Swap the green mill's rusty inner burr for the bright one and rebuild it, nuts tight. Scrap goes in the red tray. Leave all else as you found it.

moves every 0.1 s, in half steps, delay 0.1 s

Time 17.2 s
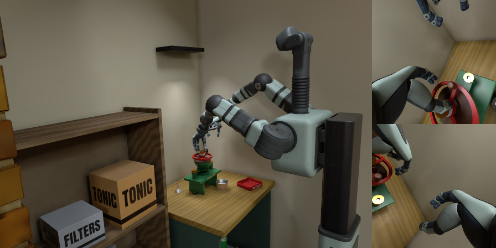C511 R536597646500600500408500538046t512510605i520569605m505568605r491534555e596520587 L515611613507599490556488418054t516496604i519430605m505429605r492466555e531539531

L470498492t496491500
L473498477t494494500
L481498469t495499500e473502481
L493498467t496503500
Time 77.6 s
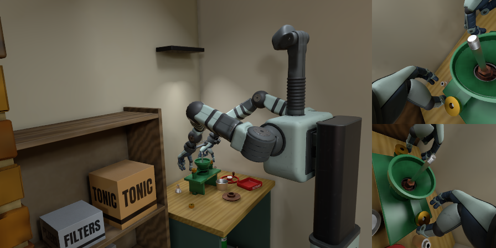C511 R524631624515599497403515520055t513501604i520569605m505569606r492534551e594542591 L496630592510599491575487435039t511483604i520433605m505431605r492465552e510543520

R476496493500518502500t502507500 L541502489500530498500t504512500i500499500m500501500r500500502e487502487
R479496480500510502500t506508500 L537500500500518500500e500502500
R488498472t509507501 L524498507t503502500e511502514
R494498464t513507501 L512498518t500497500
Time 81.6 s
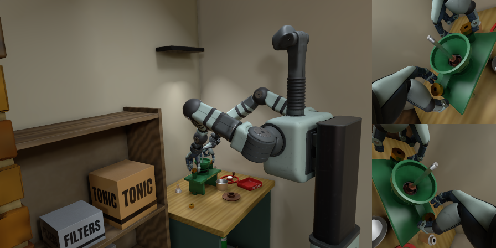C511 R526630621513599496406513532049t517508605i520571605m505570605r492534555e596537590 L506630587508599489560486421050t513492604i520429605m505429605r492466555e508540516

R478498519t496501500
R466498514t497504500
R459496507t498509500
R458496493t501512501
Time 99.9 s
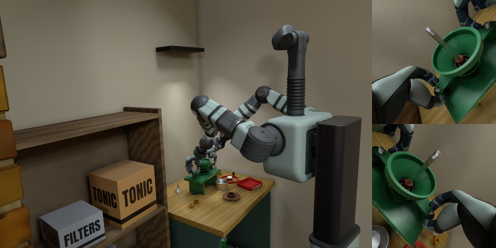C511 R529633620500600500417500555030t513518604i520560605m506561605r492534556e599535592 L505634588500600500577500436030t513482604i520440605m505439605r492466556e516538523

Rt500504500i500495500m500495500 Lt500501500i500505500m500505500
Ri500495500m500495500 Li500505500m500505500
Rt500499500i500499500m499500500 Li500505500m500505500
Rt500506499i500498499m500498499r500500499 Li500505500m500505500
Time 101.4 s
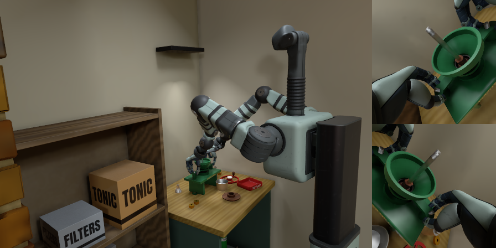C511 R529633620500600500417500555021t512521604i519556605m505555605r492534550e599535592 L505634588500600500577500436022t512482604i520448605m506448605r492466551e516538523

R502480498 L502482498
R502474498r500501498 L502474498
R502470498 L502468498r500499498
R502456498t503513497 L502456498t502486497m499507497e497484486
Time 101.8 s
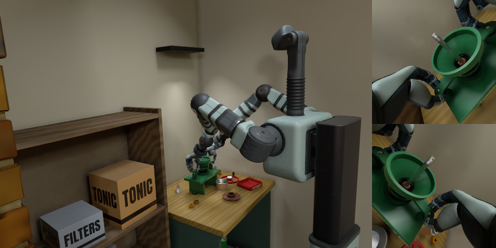C511 R529629620500600500417500555021t512521604i519556605m505555605r492535548e600533591 L504630588500600500577500436022t512482604i520447605m506448605r492466549e516536522

R502442498t503515496i499493498m500493498 L502444498t502484497i499508498
R502432498t503516496i499492498r500501500 L502432498t502483496i498509497m499508496r500499499
R502428498t502517495m500492497 L503428497t503482496m500509496
R502424498i499491498 L503426497r500499499
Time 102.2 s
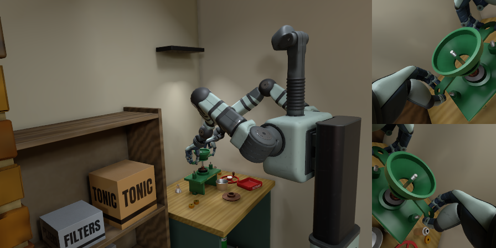C511 R529617621500600500417500555021t513522604i519556605m505555605r492536547e603527589 L504618588500600500577500436021t512481604i520448606m505448605r492465547e517529517

R503426497 L505426495
R517438484 L517438482
R532456468 L532456468
R546488459 L544490458
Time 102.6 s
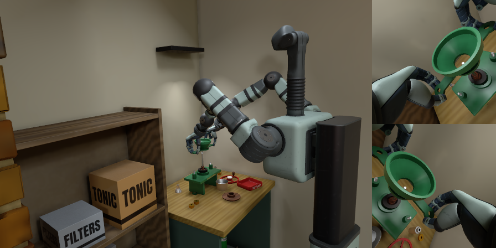C511 R531603618500600500416500555021t512522604i520556605m505555605r492537547e608518584 L507604586500600500577500436021t513481605i520447605m506448605r492464547e519521512

R553520454 L551522452
R551542454 L551540454
R546548457e509504512 L546548457
R544552458 L544554458
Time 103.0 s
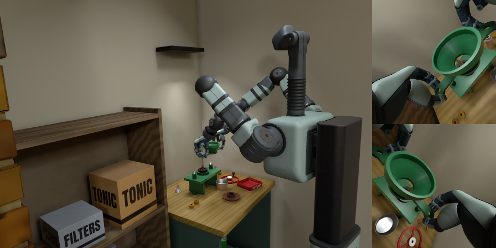C511 R542608609499600500417500555021t512522604i520556605m505555605r492537547e614513583 L518609576500600500577500436021t513481605i520447605m506448605r492464547e521518510

R544554460 L542554458e502522528
R544556460 L542556460
R542556460 L540558460
R541560462 L539560463
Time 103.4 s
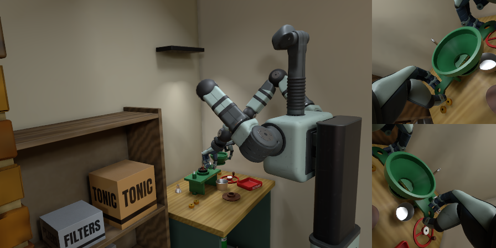C511 R551620600499600500417500555021t512522604i520556606m505555605r492537547e614515586 L527622567500600500577500436021t513481605i520447605m506448605r492464547e522522516

R537562465 L535560466
R536564468 L534564466
R532566468 L532566468
R529568471 L529568471
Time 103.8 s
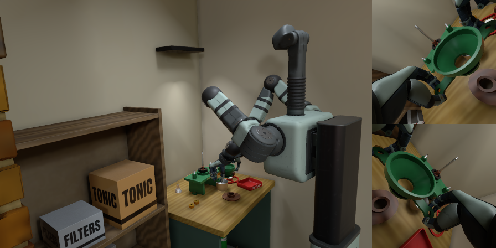C511 R559635593500600500417500555021t513522604i520556606m505555605r492537547e609522589 L535636560500600500577500436021t513481605i520447605m506448605r492464547e528530526

R527568474 L525568474
R518564480 L517564482e516568533
R512556487 L510556488
R505538493 L505538493e499544513
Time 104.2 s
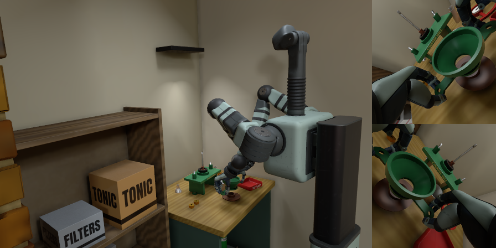C511 R563650588500600500417500555021t513522604i520556606m505555605r492537547e602535593 L539651556500600499577500436021t513481605i520448605m506448605r492464547e533543535

R501522496 L501522496e491532504
R500514498 L502514498e484526500
R502510498 L502510498e485524499
R502504498 L502504498e489514498
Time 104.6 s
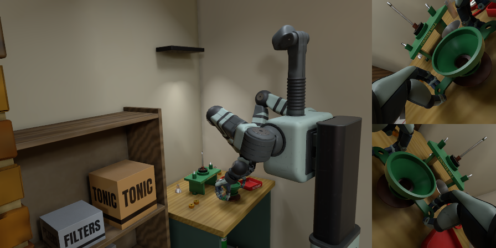C511 R564655588500600500417500555021t513522604i520556606m505555605r492537547e600541595 L540656555500600499577500436021t513481605i520448605m506448605r492464547e532551537

Rt503516495 L502500498502500500500e496506499
hold
hold
hold
hold
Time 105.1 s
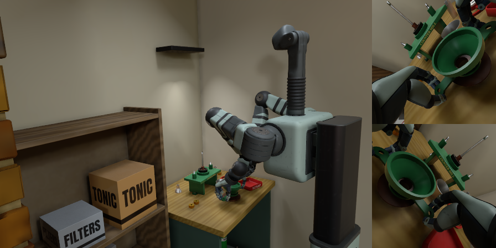C511 R564656588500600500417500555021t513522604i520556606m505555605r492537547e599542595 L540657555500600500577500436021t513481605i520448605m506448605r492464547e531553537

R499498496 Lt502482495i499509497m499508497
hold
R499498496
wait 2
Rt502512497i499493498m500495498 Lt502487497i499507498m500507497
Rt501504499i500497499m500498499 Lt501496499i500502499m500502499
R500496498t500499500i500501500m500501500 Lt500501500i500499500m500499500
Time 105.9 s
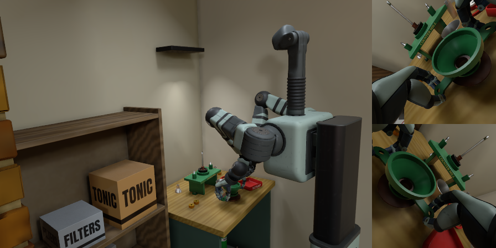C511 R564656588500600500417500555021t513522604i520556606m505555605r492537547e599542595 L540657555500600500577500436021t512481604i520448605m505447606r492464547e531553537

hold
Ri500501500m500501500 L500496498i500499500m500499500
R502496498t500499500i500501500m500501500 Lt500501500i500499500m500499500
R502492498t500498500i500503500m500503500 L502492498t500502500i500497500m500497500
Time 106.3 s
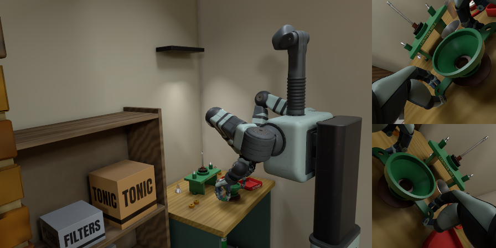C511 R563656588500600500417500555025t513520604i520557606m505557605r492537547e599542595 L540657555500600500577500436025t512483605i520446606m505446606r492464547e531553537

R502484498t500493500i500507500m500507500r500499502 L502484498t501506500i500492500m500492500r500501502
R502474498t500491500i500510500m500510500r500498505 L501474496t501505500i500491500m500491500r500502505
R500464498t500489500i500511500m500511500r500498505 L499466496500502500500t501502500r500502506
R490446502498498500500t500489500i500511500m500512500r500498506 L492452500500506500500t500499500m500497499r500501505
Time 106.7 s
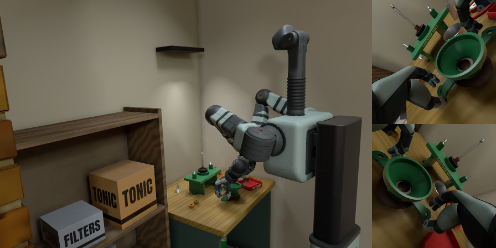C511 R564652588500600500417500555036t513515604i520564606m505563605r492536549e600539594 L540654555500600500577500436035t512487605i520439606m505439606r492465549e531550536

R481430506497496503500t500490500i500510500m500510500r500499504 L482440500500512500500t500497500r500500504
R469416509495496503500m500507500 L466432501500516500500r500500503
R459410511493494504500e552440487 L451430502500518500500
R452408515493494504500r500500501e552448487 L444432504500520500500
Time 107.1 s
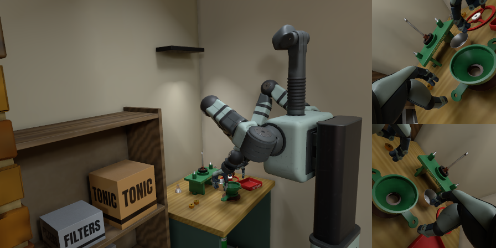C511 R560638589498600497415500553060t512503604i520576606m505576605r492534554e607526591 L535641556500600500572500430037t512486605i520436606m505436605r492466554e524537528

R452410517493494504500 L442436507498518500500
R449412517493494504500 L440442507498518500500
R445416518493494504500 L444450506500516500500e440490403
R441420521493494504500 L460466505500512500500
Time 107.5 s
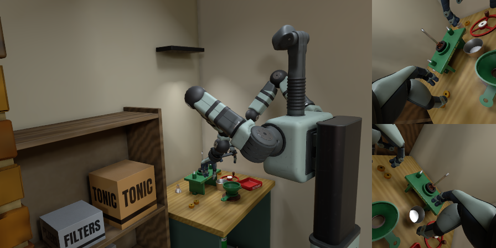C511 R549618593496600491413500549063t512501604i520577606m505577605r492534555e617516588 L522627558500600500561500421036t512485605i520436606m505436605r492466555e509527507

R435422522493494504500 L474478504500508500500
R430434526493496504500 L490490500
R424452527493496504500
R424494525493494504500 L502498500
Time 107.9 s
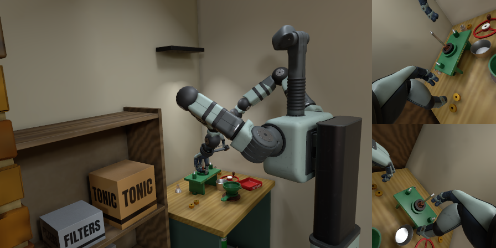C511 R534602598493599485411501545063t512501604i520577606m505577605r492534555e617514585 L515622559500600500556500417036t512485605i520436606m505436605r492466555e503527496

R429536522493494506500
R450570517493494506500
R472588510493494506500
R487590505495494505500
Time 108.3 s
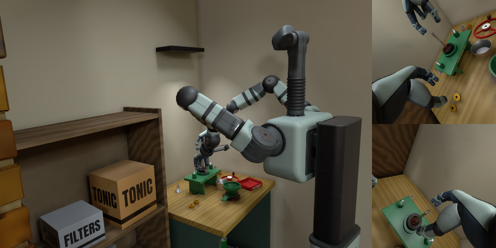C511 R519608603492598479409501541063t512501604i520577606m505577605r492534555e606525589 L515622559500600500556500417036t512485605i520436606m505436605r492466555e503527496

R496582501495496505500
R500566500495498503500
R502544500497498503500
R502522498 L502500498
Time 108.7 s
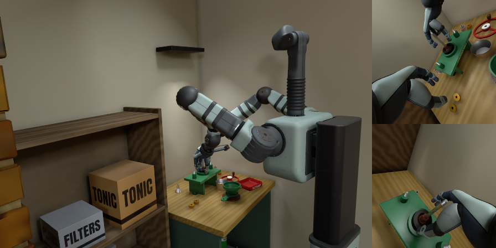C511 R516626604490596475408500538063t512501604i520577606m505577605r492534555e601538594 L515622559500600500556500417036t512485605i520436606m505436605r492466555e503527496

hold
hold
hold
hold
hold
